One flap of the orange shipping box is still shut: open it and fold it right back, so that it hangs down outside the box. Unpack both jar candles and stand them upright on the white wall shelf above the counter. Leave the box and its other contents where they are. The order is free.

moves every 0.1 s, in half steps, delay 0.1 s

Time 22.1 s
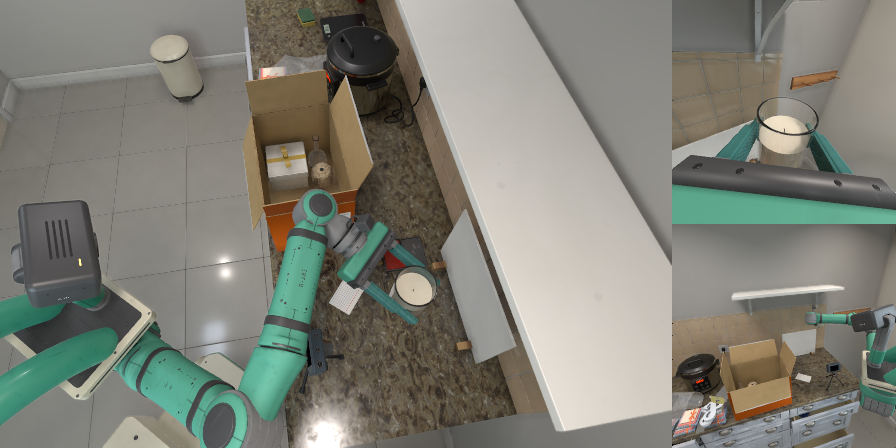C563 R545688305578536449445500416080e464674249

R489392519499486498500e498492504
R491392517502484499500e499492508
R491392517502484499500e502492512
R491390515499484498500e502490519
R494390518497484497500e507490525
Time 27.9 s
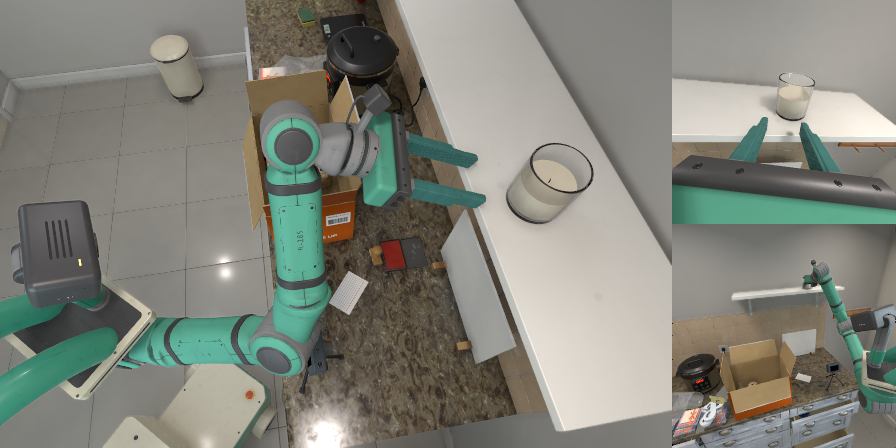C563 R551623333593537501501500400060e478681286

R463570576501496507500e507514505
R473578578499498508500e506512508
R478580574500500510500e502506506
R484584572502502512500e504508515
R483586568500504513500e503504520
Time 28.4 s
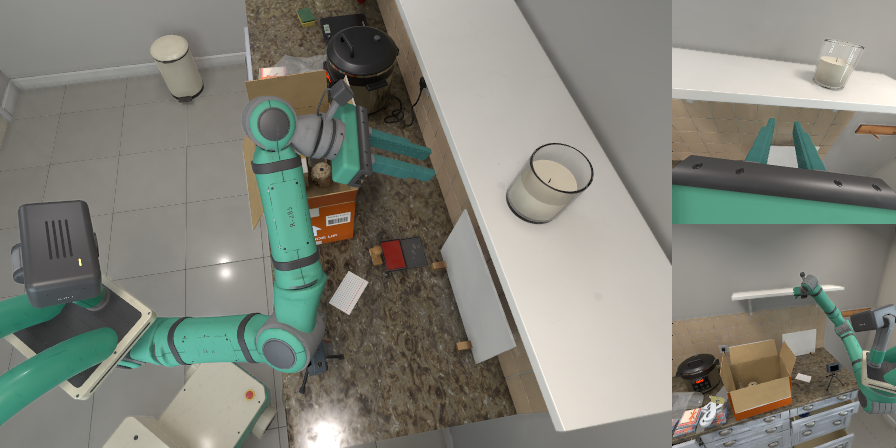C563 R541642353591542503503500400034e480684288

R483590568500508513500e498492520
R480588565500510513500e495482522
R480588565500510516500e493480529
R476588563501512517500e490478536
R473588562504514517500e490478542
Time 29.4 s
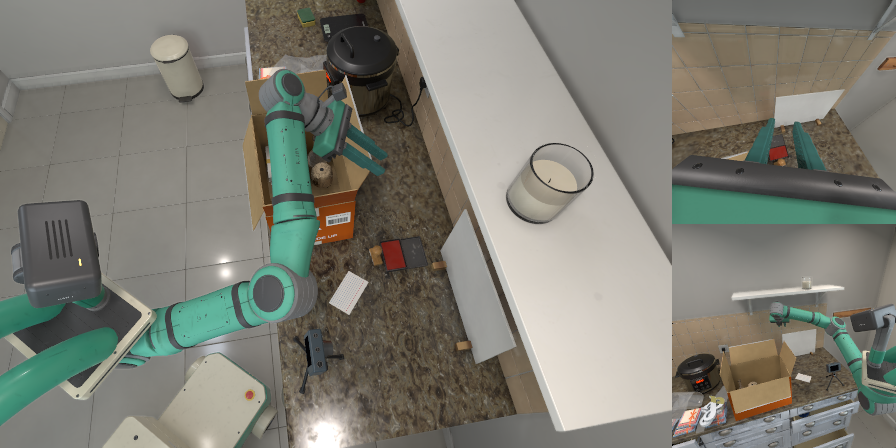C563 R527690388574565484479499402034e476677308

R452590549507524518500e488498561
R448592544507526518500e488504561
R448590537507530515500e488506558
R444588532508534514500e488510556
R443582525507536512500e489512550
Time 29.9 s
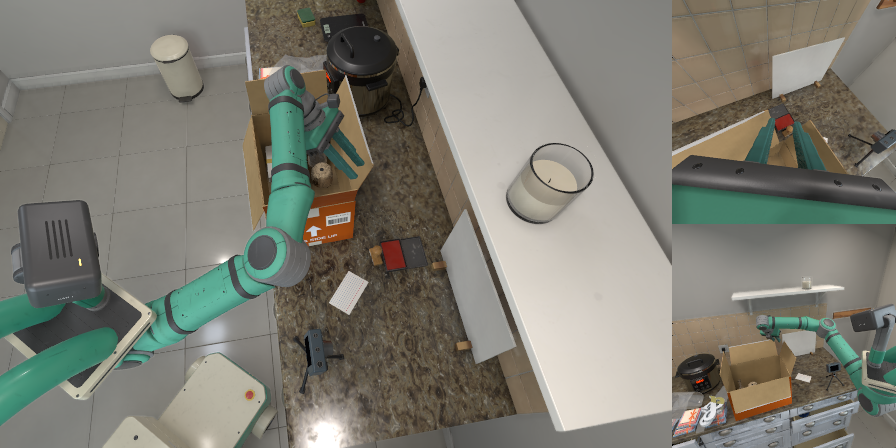C563 R513715400558576471456500410034e472677325

R444576519506536511500e489512544
R443570515508536509500e492514537
R443566512506536508500e495518532
R443564509507536505500e497522531
R442564511507536505500e500526526
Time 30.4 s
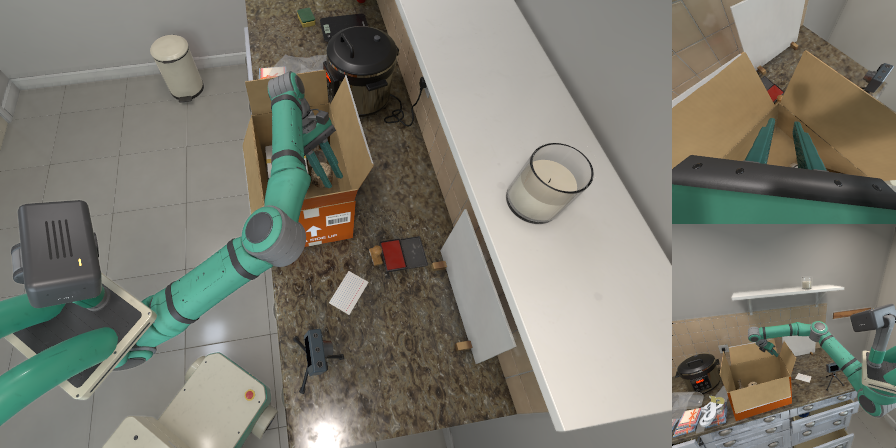C563 R498736405539583459428500431034e469680337

R443562509508538507500e503532523
R443564512508538507500e506536521
R444564514508536504500e507538518
R444562514508536504500e503524516
R450556512508534504500e497508512
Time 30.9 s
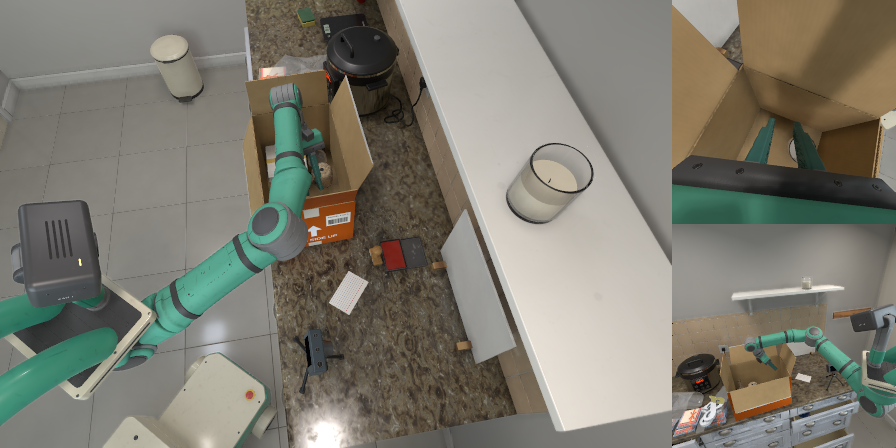C563 R482753408521587455408501460034e470689343

R458548511507530502500e499508508
R475530507504518502500e501510504
hold
hold
R500498500
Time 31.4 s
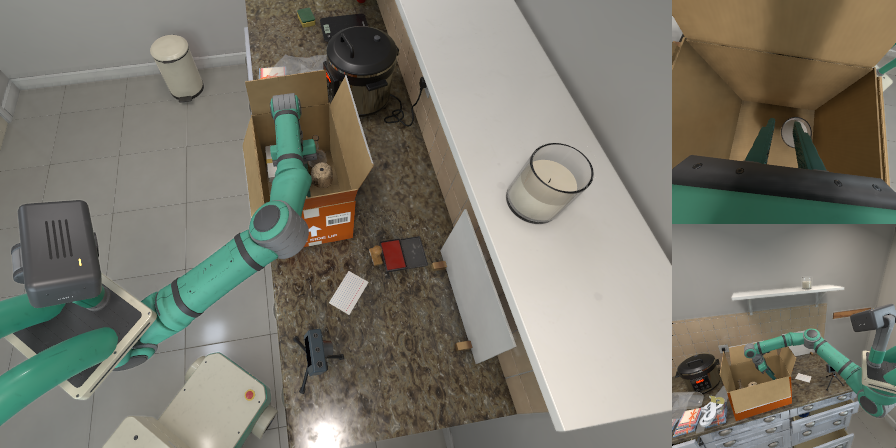C563 R473764410509589455402500480034e470691346

hold
hold
R500504500
R498516501e497496503
R498536501e491488508
R498548501e488484510
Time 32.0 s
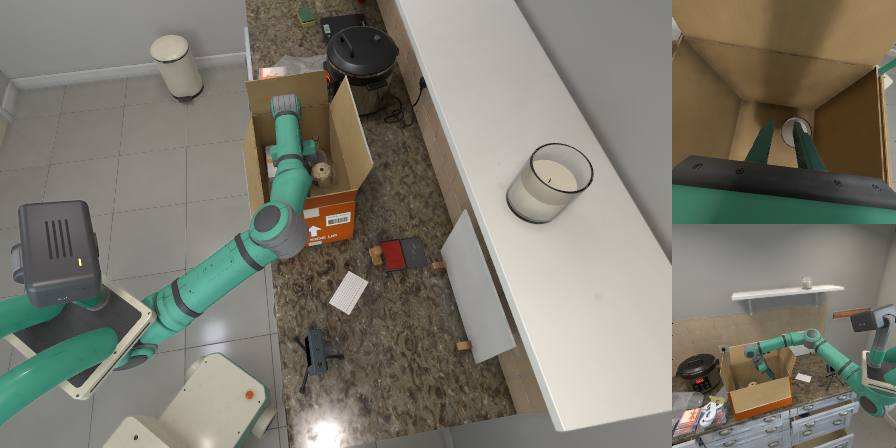C563 R473765410509589455402500480034e470691346

R503544500e489486509
R500524500e494492505
R500506500e499496498
hold
hold
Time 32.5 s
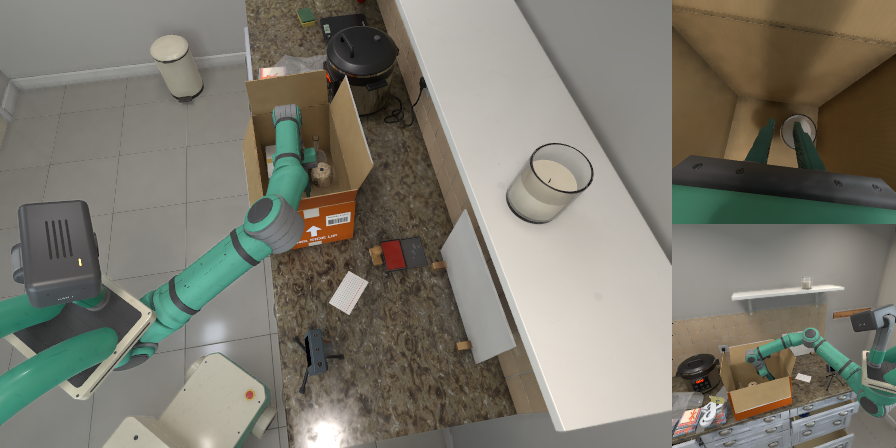C563 R473774410509589455402500480034e467688348

R500502500
R500512500e500500503
R500536500e496502508
R500562497e493504513
R501572494e494504515
R501556494e493502511
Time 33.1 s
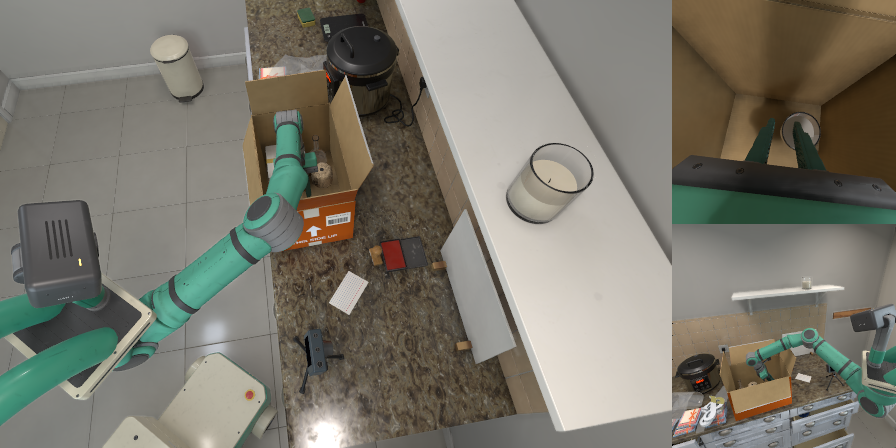C563 R473781410509589455402500480034e467689349

R502526496
hold
R500500500
hold
R500500500500500500466
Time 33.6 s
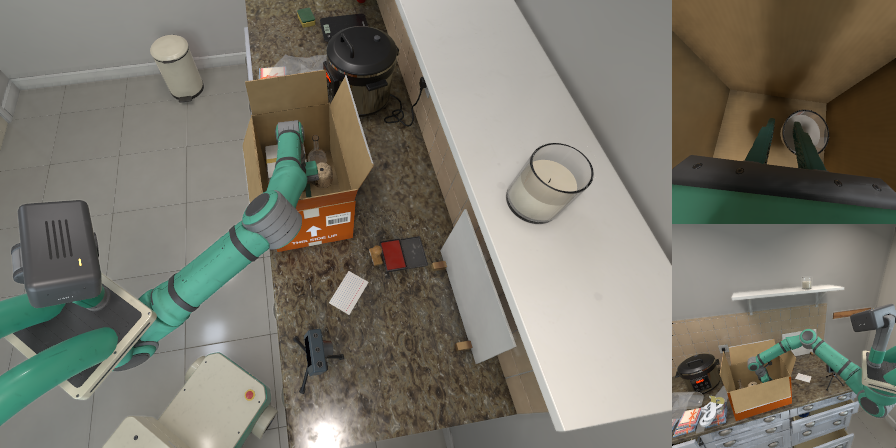C563 R473789409509589455402500480034e466689351

hold
hold
hold
R500498500
R498480501e507502492
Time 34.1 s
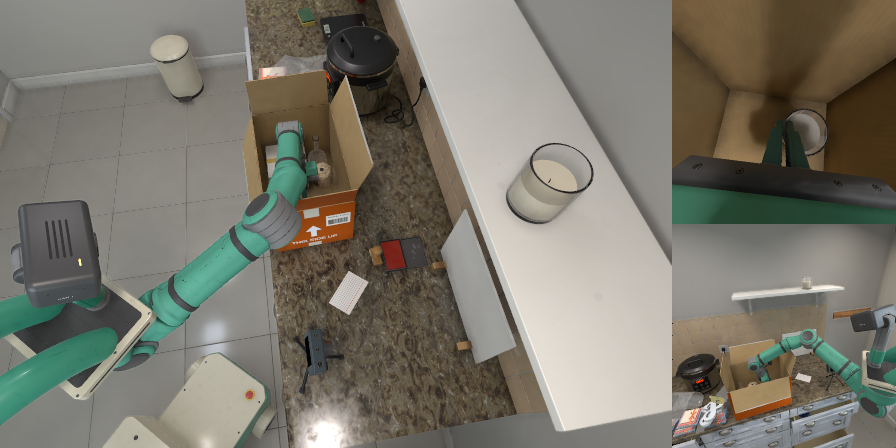C563 R473789409510589455402500480006e466689351

R500454503e509498485
R500424500500492503500e499474483
R498400501498480501500e486450483
R497402505500472500500
R497416505500466500500e497470480
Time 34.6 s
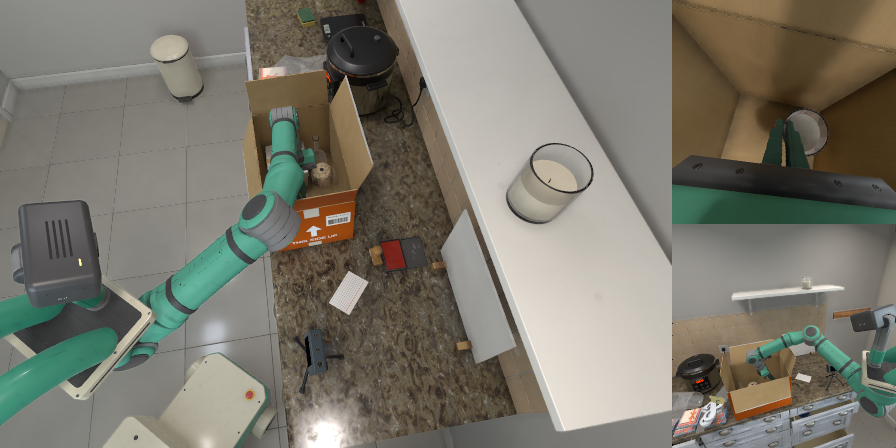C563 R473771409514589457405500470006e466684347

R500430503498464501500e504486479
R498436504498462501500e508494481
R499440506498462501500e508496481
R498442504498462501500e512502480
R498442504500464500500e507494479
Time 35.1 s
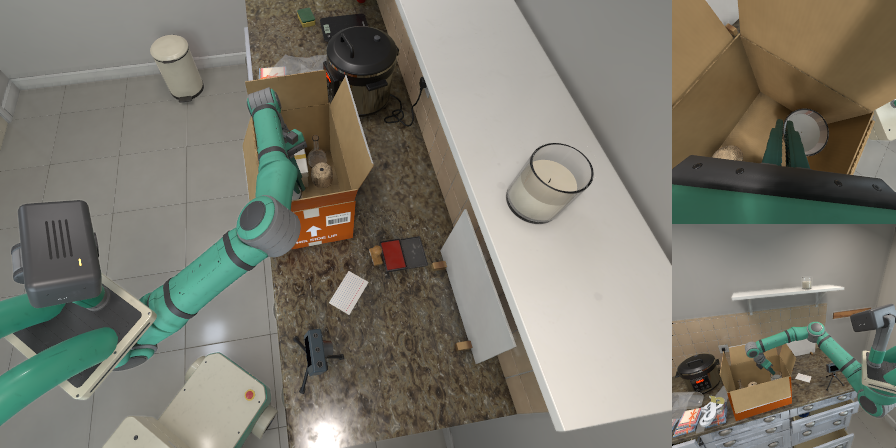C563 R473753411528589464421500439006e466679341

R498440504500464500500e505490478
R497438505498462501500e508498481
R498438504498462501500
R494440502498464501500
R488440502498464501500e502486478
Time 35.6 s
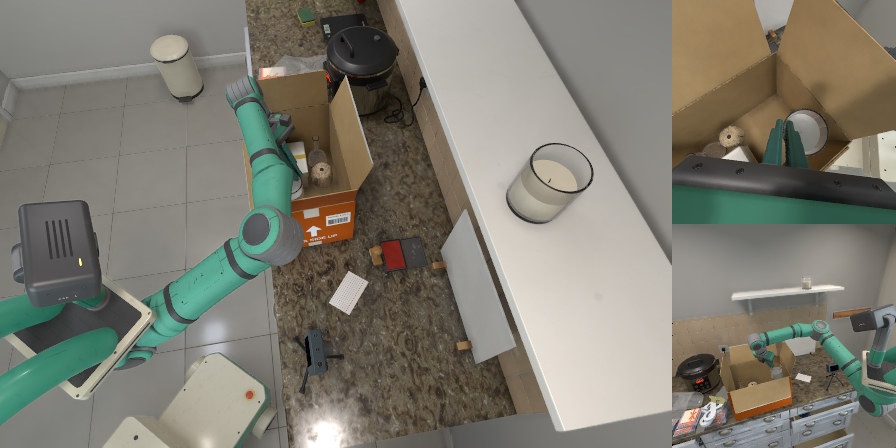C563 R472737412539589477448500415006e468677335

R483444501500462500500e508500481
R476446499500462500500e507496479
R464450493497464500500e505498483
R450456492497464500500
R434466488500464500500
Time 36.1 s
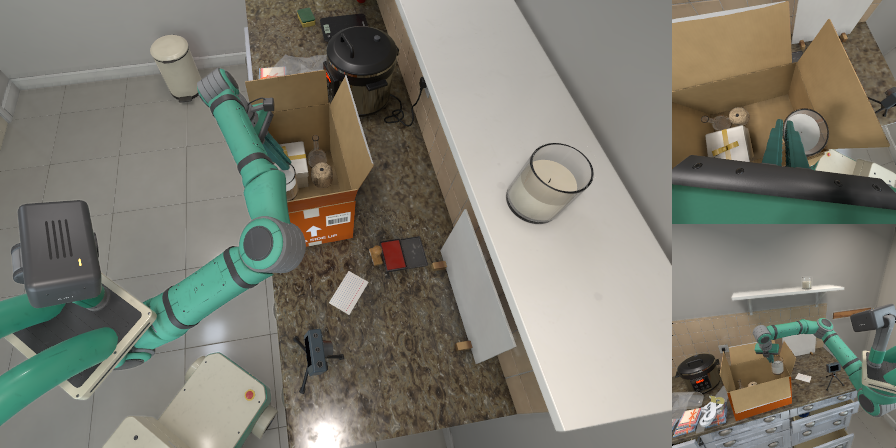C563 R465723411545589492481500402006e470675329

R417474482498464501500
R406486473498466501500
R403496462498470501500e502504499
R412508445498480501500e505504493
R427520431497490500500e505498483
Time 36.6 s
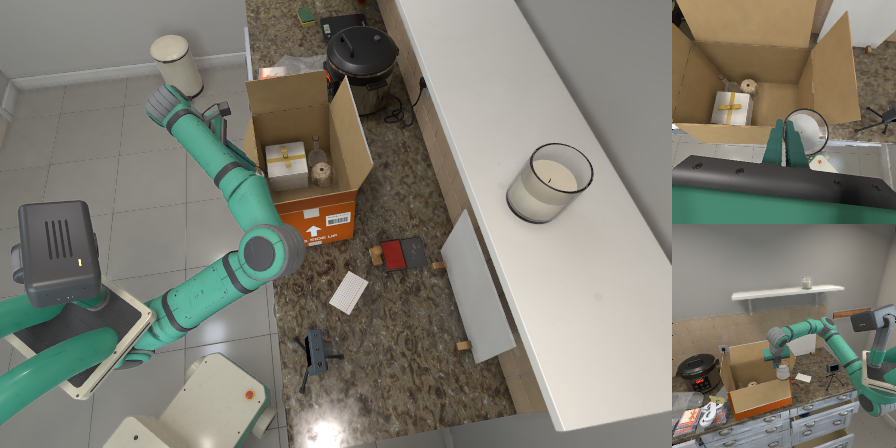C563 R442719403545589507513501401006e470674326

R456526413497502500500e508496463
R487530400497510503500e509486431
R516530395497518503500e514492412
R537528399497524500500e519506408
R557524405497526500500e522520406
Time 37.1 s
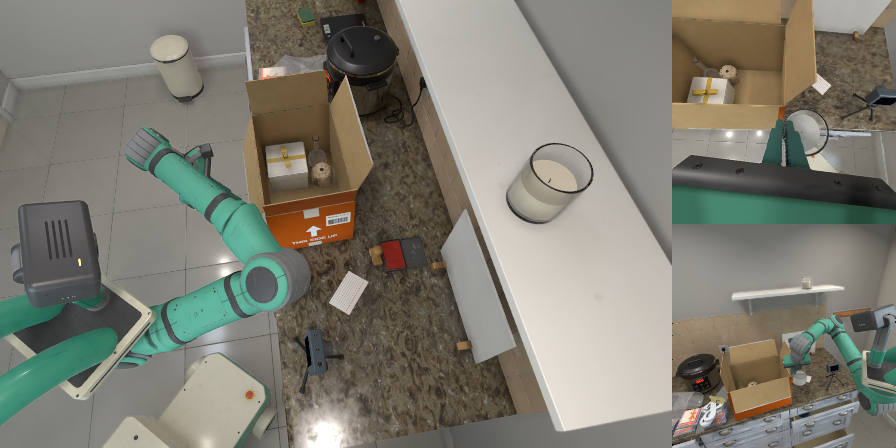C563 R437727379545589504507501400006e473673311

R572520414498526501500e520526400
R581516425498524501500e498504386
R587512433497524500500e488496389
R592510439497522500500e495514407
R595512449500522500500e493516418
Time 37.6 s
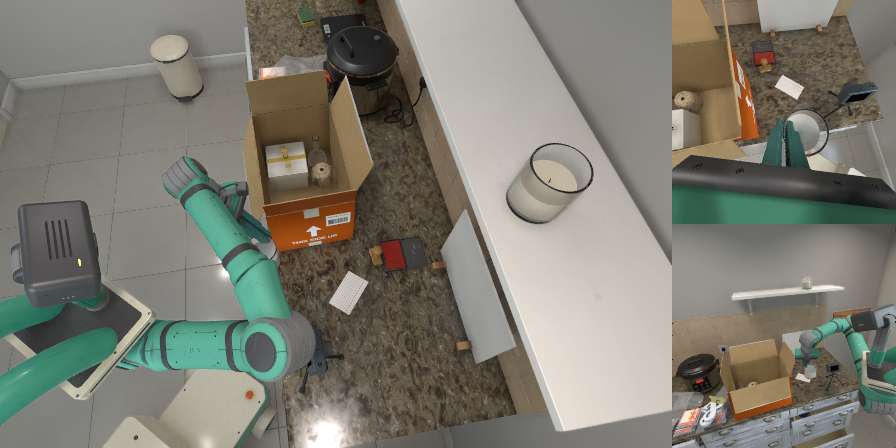C563 R458732357545589493484500401006e476677282

R597514455499522498500e480496424
R600516458499520498500e481500438
R601520463499520498500e494518454
R601526466500520500500e504530466
R599536470498520501500e507532477
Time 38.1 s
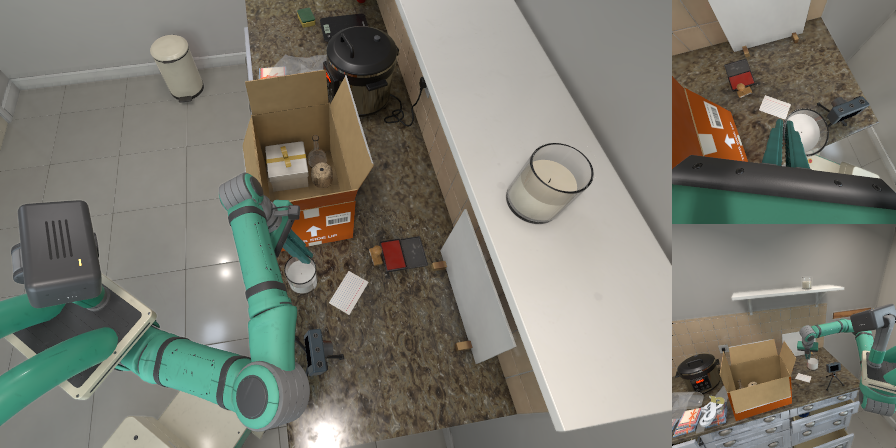C563 R485737346543589485465501406006e473681263

R597542471497520500500e509532485
R592548475499520498500e512534493
R592550475500522500500e513536497
R592552477500522500500e515536503
R591554479499520498500e515534509
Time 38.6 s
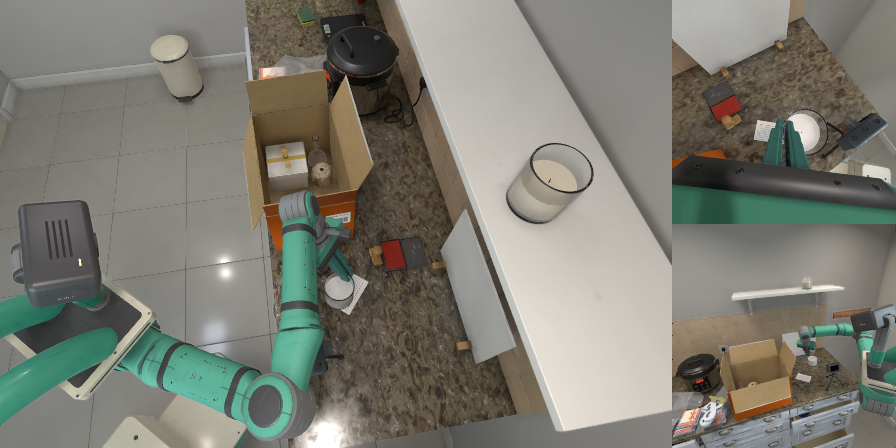C563 R511750338538589477448500415006e476691258

R591554479499520498500e516534513
R593552479499522498500e518536519
R595552481500520500500e519536523
R592552480500520500500e518536526
R587556481499520498500e519538531
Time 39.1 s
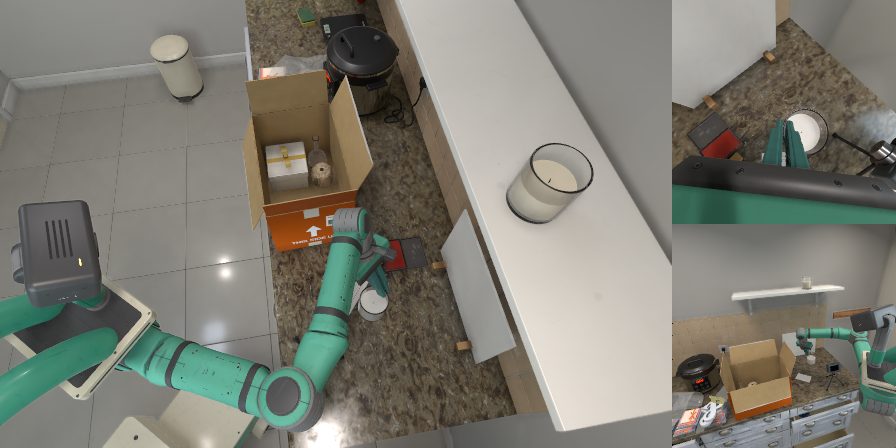C563 R536765332533589470432500426006e480701261

R583564485499518498500e520542535
R566568486497514500500e517544530
R547568491498510501500e514542524
R524558498e510534515
R510546502e506524508
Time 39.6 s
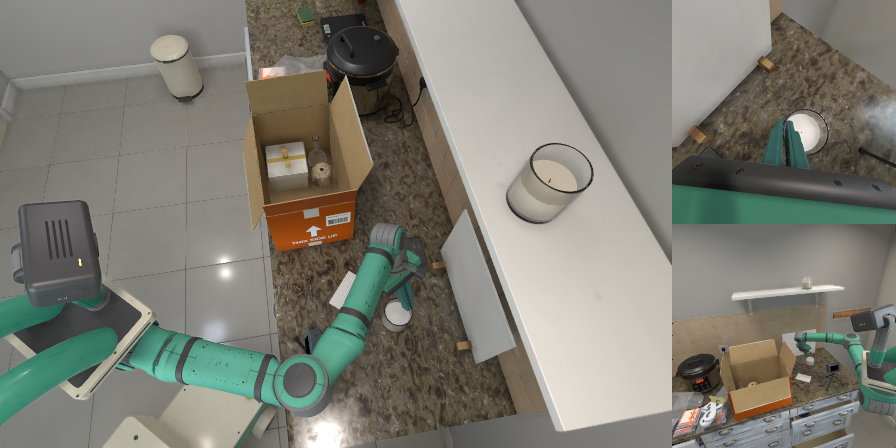C563 R554783328528589465423500436006e485712268

R503530503499500498500
R500520500
R498508501
hold
hold
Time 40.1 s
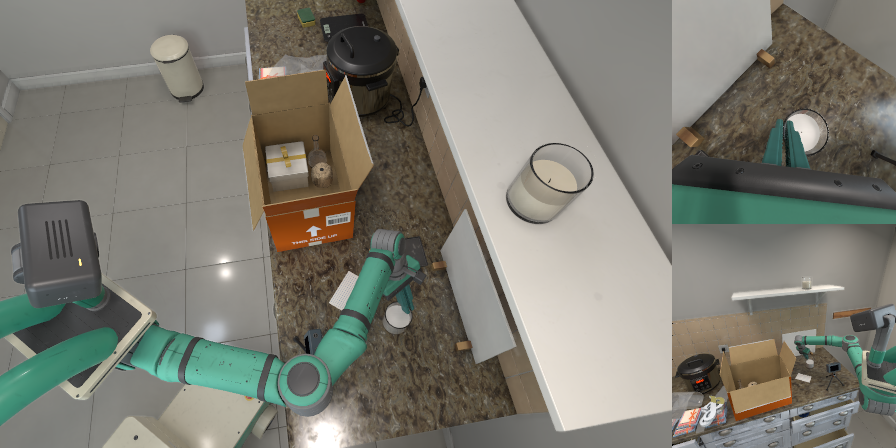C563 R555790328529589465423500436006e486717269

R498500501500500500540
R500500500500500500540
R500500500498500501540
R500500500498500501540
R498500501500500500540
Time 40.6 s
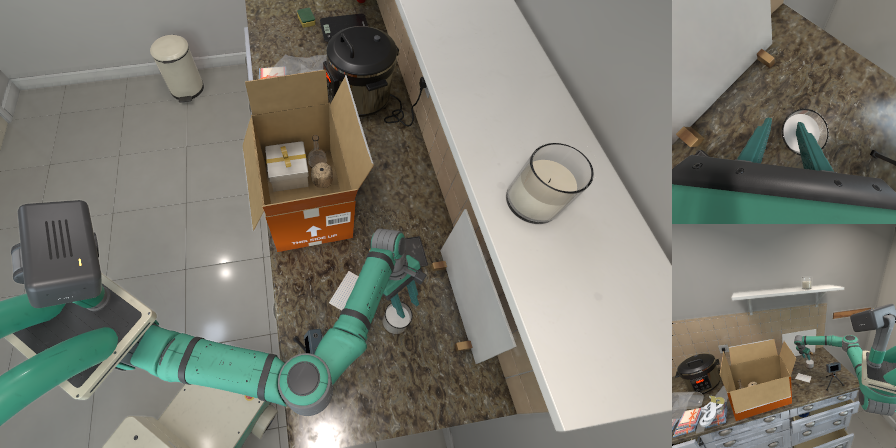C563 R555790328529589465423500436046e486717269

R500500500500500500540
R500500500500500500540
R500500500500500500540
R500500500500500500539
hold
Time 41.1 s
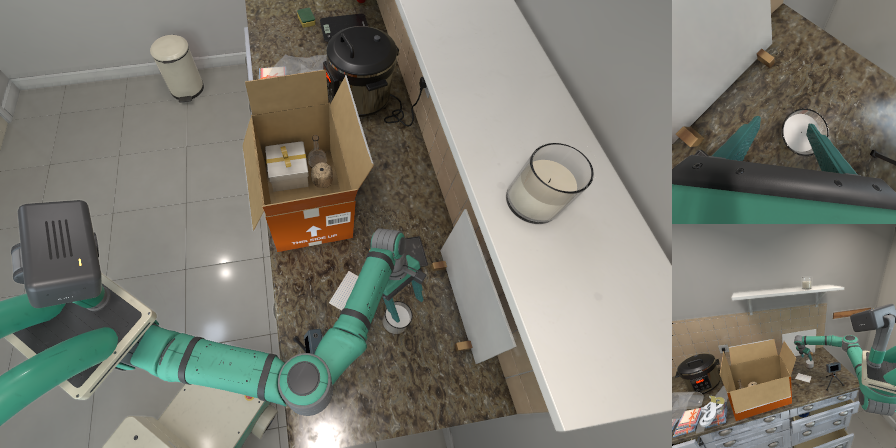C563 R554790328529589465423500436086e486717269

hold
hold
R500492500499500498500
R502472499493500495500
R501456494486500488500
R498450488479500483500
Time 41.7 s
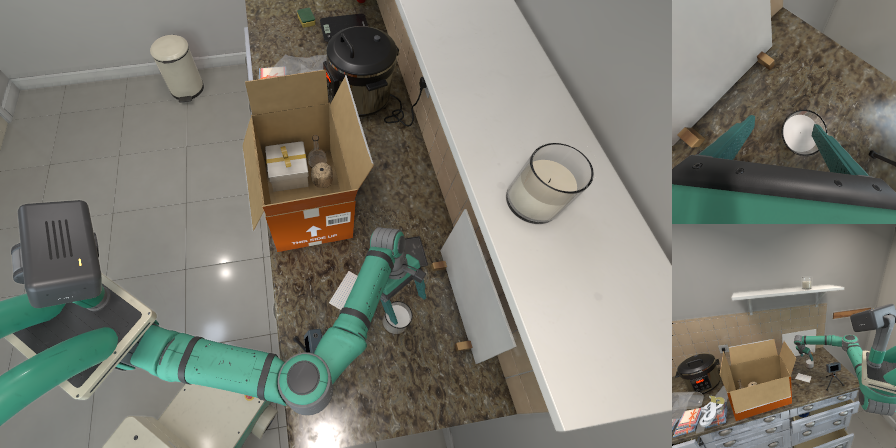C563 R555787328531588463423500436107e486716270

R492456478477500480500e496460511
R485476466474500480500e495468504
R482498461472500478500e497478505
R484518467472500478500e502480522
R490530475472502478500e506488539
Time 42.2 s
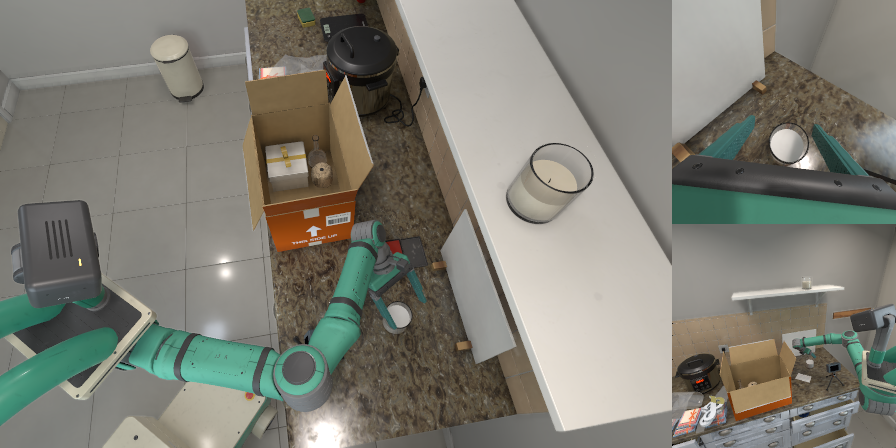C563 R552780321546571446423500436107e485707272

R499548486472502478500e513518551
R502558496472500478500
R503562497472500478500
R502554499477500480500
R500544497480500485500
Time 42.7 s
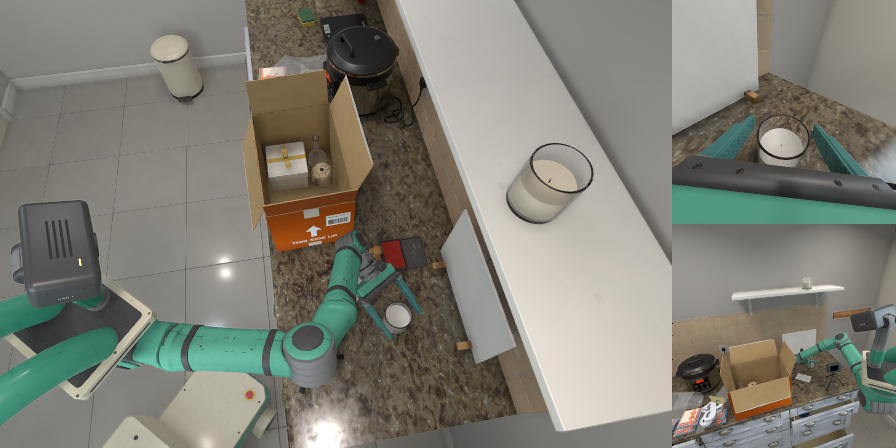C563 R551792317557543431423500436107e488714285

R500530500487500490500
R500514500493500495500
hold
hold
R501498502500500500460
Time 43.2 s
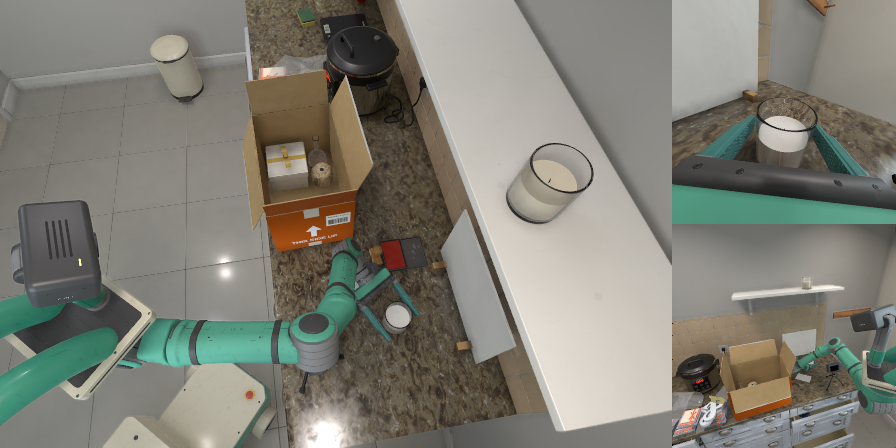C563 R552799316560531426423500437107e489722292

R500500500500500500460
R500500500500500500460
R500500500500500500490
R500498500500500500490
R500480500500500500490
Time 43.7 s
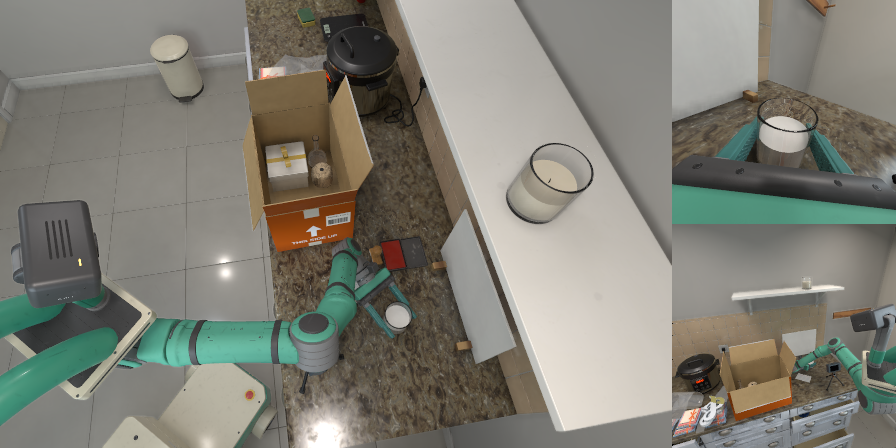C563 R552799316560531426423500437081e489722292

R500454500
R498424501500498500500e493438485
R497402503500494500500e489420480
R497388505500490500500e483414473
R497388505500488500500e478412469
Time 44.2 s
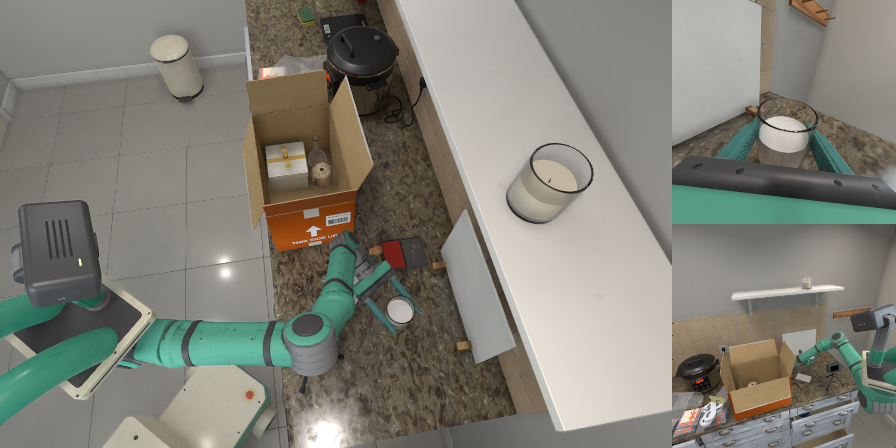C563 R551781317563531429425500434081e488710289

R495388507500484500500e474410467
R493388508500482500500e468410467
R493388508500482500500e462412466
R493390508500484500500e463428460
R493390511499484498500e468452451
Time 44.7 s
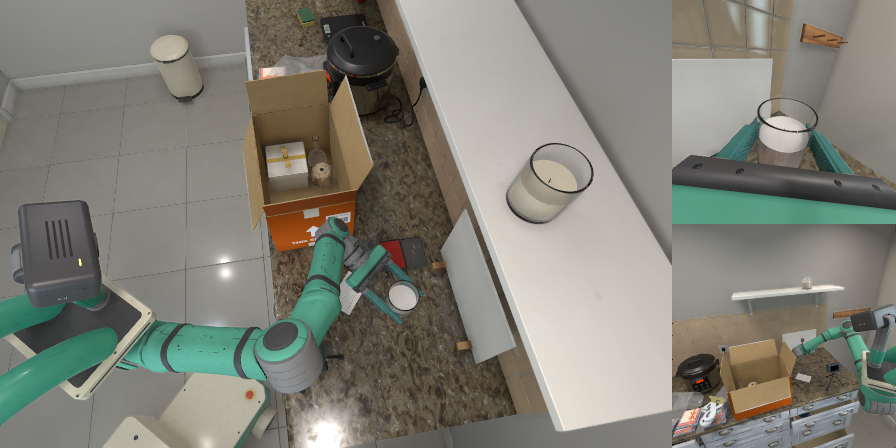C563 R550751319573532440437500423081e480686279

R493390513499482498500e475476443
R493390516499482498500e481494441
R491388517499484498500e478486453
R489390522499484498500e481486464
R490390526499484498500e486494470
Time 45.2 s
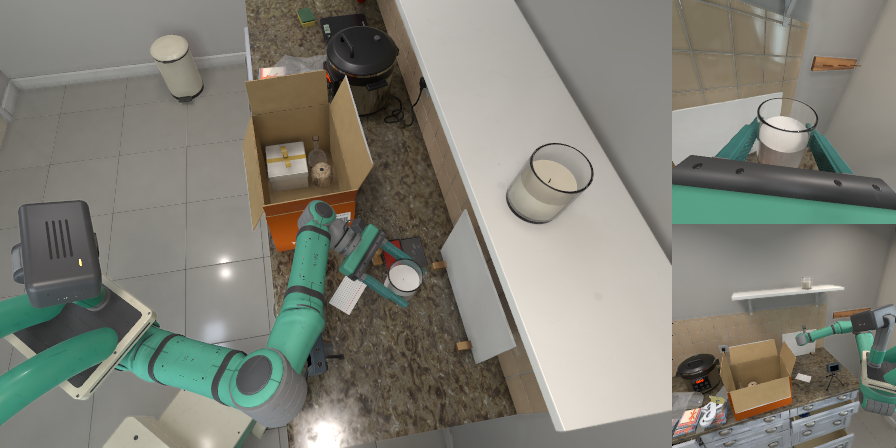C563 R547721323582531453450500413081e473678265

R492392525502484499500e490498475
R488392527502484499500e483482483
R487394526499484498500e488488489
R488392530499484498500e493490495
R491392527499484498500e500500500
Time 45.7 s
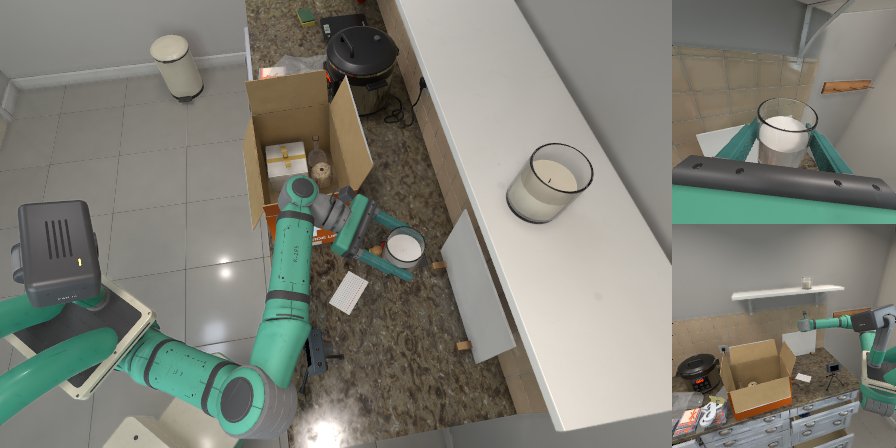C563 R544692331589532466464500407081e469675259

R490390529500484497500e498492504
R490394529500484497500e498488510
R488392530499484498500e502492519
R490392529500484500500e504494525
R491392527502486499500e507492531
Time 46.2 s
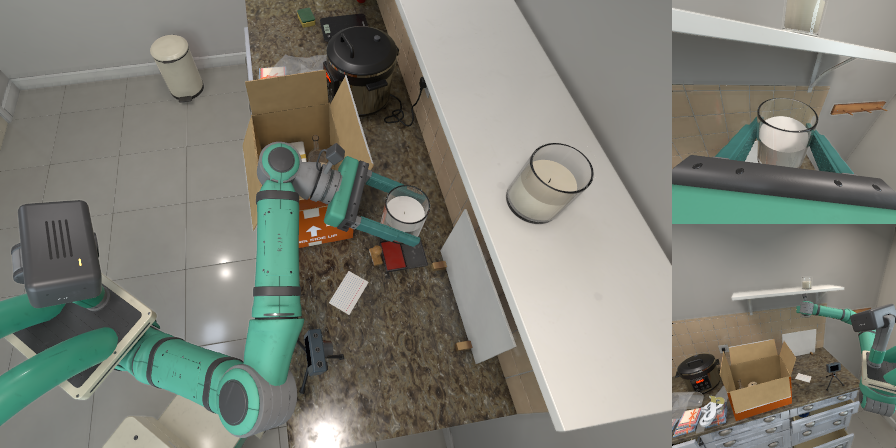C563 R541663338593532480479500402081e469673261

R494392531500484497500e506490536
R498392532500484497500e507490543
R503392533500484497500e511494555
R514396537499484498500e513494564
R534406539499482498500e511494568
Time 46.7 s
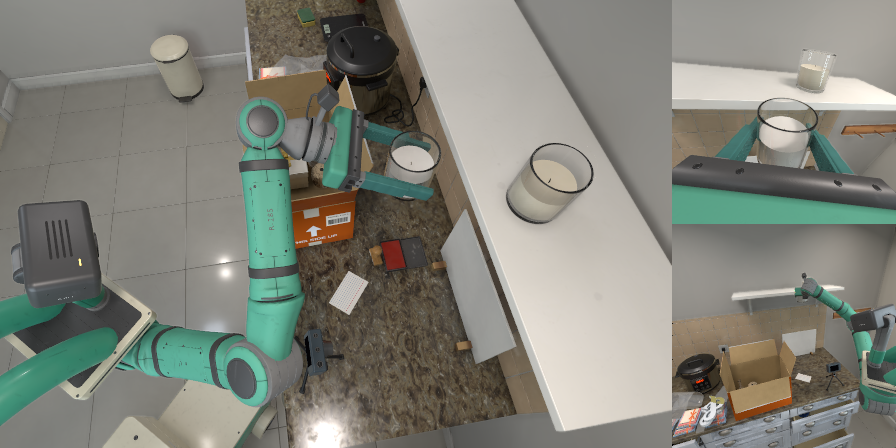C563 R541634347595532494494500400081e471671273

R552414543500482497500e510498577
R572430539500484497500e506496575
R584442541499486496500e503496577
R594454537501488494500e501500581
R598468539502488496500e497502589
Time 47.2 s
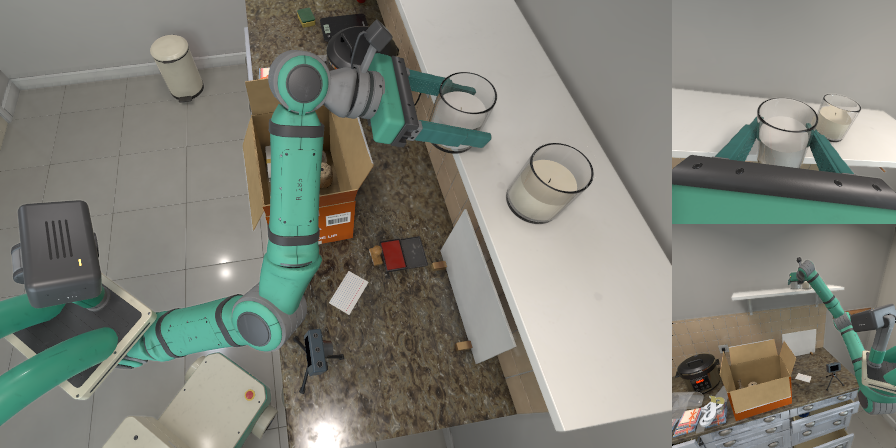C563 R559614358594532509510500400081e472669294

R590492533500490497500e499508575
R574516528500492497500e503514546
R549528517500496497500
R522530508
R506526501
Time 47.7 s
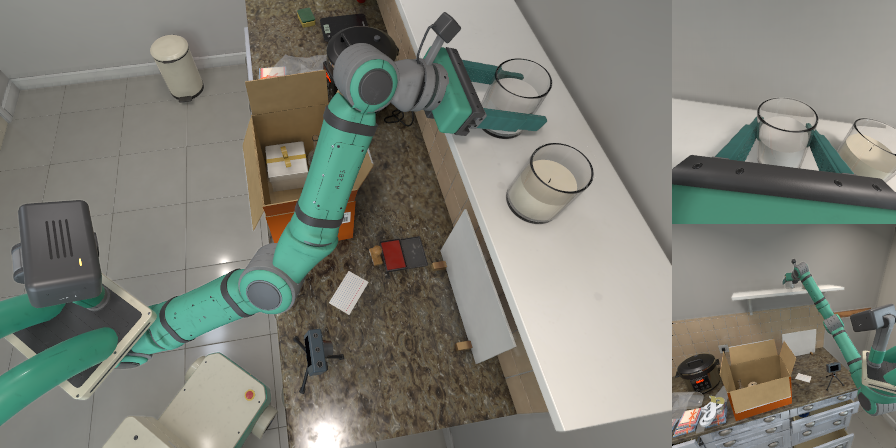C563 R578616365594531516517500401081e472671311

R500520500
R498510501
hold
hold
R500500500500500500526
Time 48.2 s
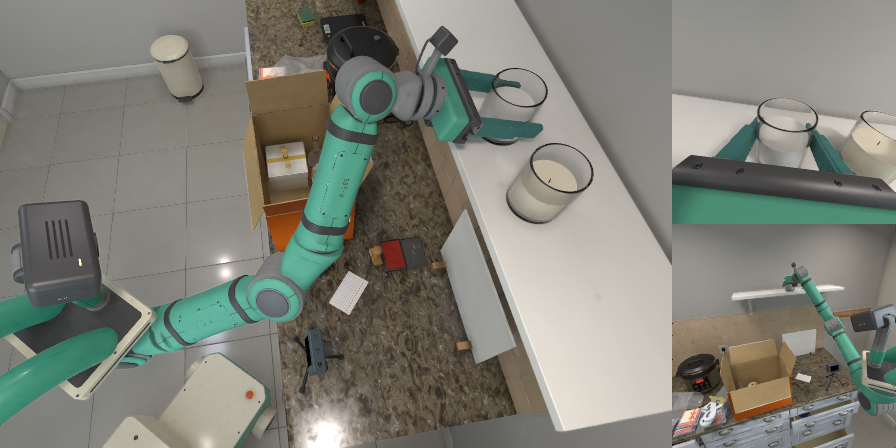C563 R578620365594531516517500401081e475676308

hold
hold
hold
R492500499
R468500495
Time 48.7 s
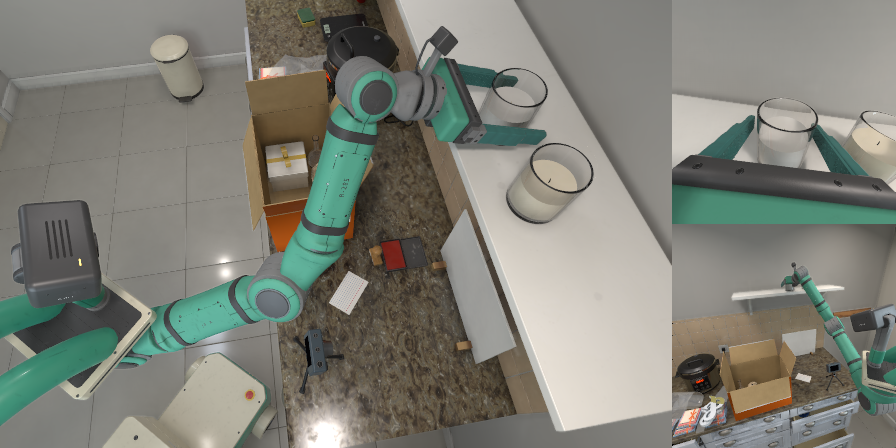C563 R578620365594531516517500401107e475676308

R441498491
R418498487
R399498483
R395496481
R405498484
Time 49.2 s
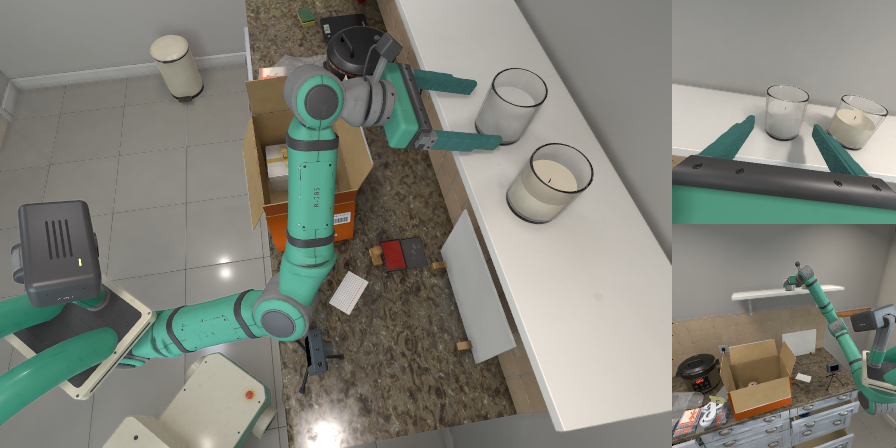C563 R558619361594530516517500401107e478680301

R427500489
R453500492
R478500498
hold
hold
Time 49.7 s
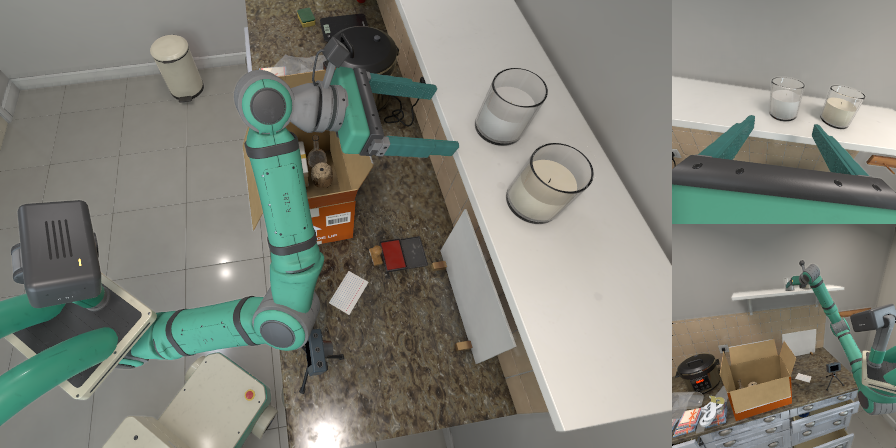C563 R544619359594530516517500401107e478680296

hold
R500500500
hold
hold
hold
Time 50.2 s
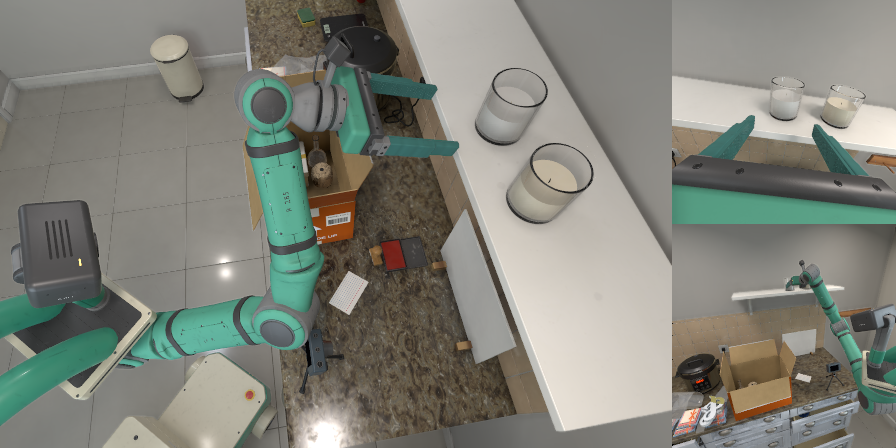C563 R544619359594531516517500401107e478680297

hold
hold
hold
hold
hold
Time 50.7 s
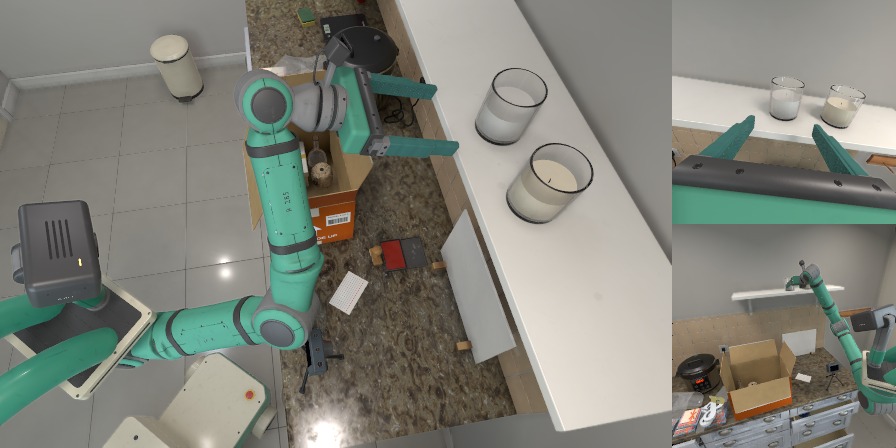C563 R544619359594531516517500401107e478680297

done
